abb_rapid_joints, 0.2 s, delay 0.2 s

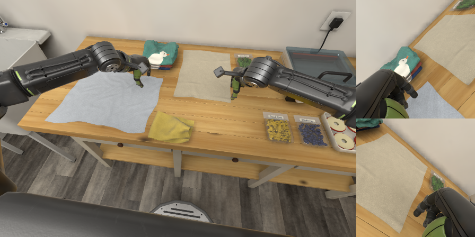R joints 75 37 -87 97 40 -67 68, 586 -139 938, 5 -1 -100, 100 1 5, 30, tips 15 15 124, 15 78 126, 6 43 74, -10 40 66, -21 39 60. L joints 72 52 -82 98 51 -49 42, 588 215 952, 10 -5 -99, -96 25 -11, 30, tips 15 -16 124, 15 -78 125, 6 -43 74, -10 -40 66, -21 -39 59. Torso joints 470. Base. Head 8 56. Camera 107 10 1427, 54 8 -83, 14 -99 0
T_ROB_R: MoveAbsJ [75.0,37.3,-86.9,96.8,40.2,-67.3,68.2], vmax, fine, tool0;
T_ROB_R: g_MoveTo 29.8;
T_ROB_R: Set_thumb [15.0,15.5,124.5];
T_ROB_R: Set_index [15.3,77.5,125.6];
T_ROB_R: Set_middle [5.7,43.1,74.4];
T_ROB_R: Set_ring [-9.7,39.9,66.1];
T_ROB_R: Set_little [-21.3,38.6,59.9];
T_ROB_L: MoveAbsJ [71.9,52.3,-81.6,98.1,51.2,-49.1,42.4], vmax, fine, tool0;
T_ROB_L: g_MoveTo 29.5;
T_ROB_L: Set_thumb [14.8,-16.0,123.9];
T_ROB_L: Set_index [15.0,-77.7,125.4];
T_ROB_L: Set_middle [6.4,-43.5,74.3];
T_ROB_L: Set_ring [-9.8,-40.2,66.1];
T_ROB_L: Set_little [-21.0,-38.9,59.2];
Set_torso [469.9];
Set_base [0.0,0.0,0.0];
Set_head [8.1,56.0];

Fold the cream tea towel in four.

T_ROB_R: MoveAbsJ [74.7,34.9,-88.0,90.7,40.4,-64.2,67.2], vmax, fine, tool0;
T_ROB_R: g_MoveTo 29.6;
T_ROB_R: Set_thumb [14.9,15.4,124.4];
T_ROB_R: Set_index [15.2,77.9,125.6];
T_ROB_R: Set_middle [5.7,43.1,74.5];
T_ROB_R: Set_ring [-10.5,40.0,66.2];
T_ROB_R: Set_little [-21.1,38.5,60.0];
T_ROB_L: MoveAbsJ [71.3,41.5,-81.4,92.1,44.3,-56.4,52.2], vmax, fine, tool0;
T_ROB_L: g_MoveTo 29.3;
T_ROB_L: Set_thumb [14.9,-15.9,123.9];
T_ROB_L: Set_index [15.1,-78.2,125.3];
T_ROB_L: Set_middle [6.4,-43.5,73.7];
T_ROB_L: Set_ring [-9.9,-40.3,65.5];
T_ROB_L: Set_little [-21.4,-39.0,58.8];
Set_base [0.1,0.1,0.0];
Set_head [7.9,55.9];
